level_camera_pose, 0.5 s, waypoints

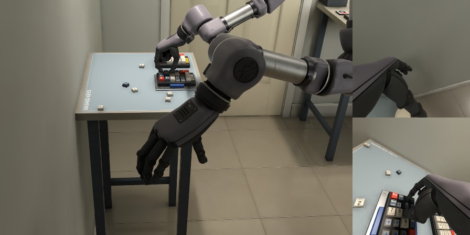R -13 650 1434, 0 100 0, -96 0 27, 13, tips 15 27 124, 22 65 126, 5 44 65, -12 41 58, -27 39 52. L 12 486 650, 0 100 0, 94 0 35, 96, tips 15 12 123, 26 -105 124, 5 -106 125, -16 -106 122, -40 -102 103. Base. Camera 700, 2 51 86, 100 -4 0
R497662609500600500404500527013t500500500i500500500m500500500r500500500l500500500 L503621413500600500594500535096t500500500i500500500m500500500r500500500l500500500 B500500500

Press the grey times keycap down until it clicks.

R492661611486599497404488527018t500497500i501505500m500500509r500499507l500498507
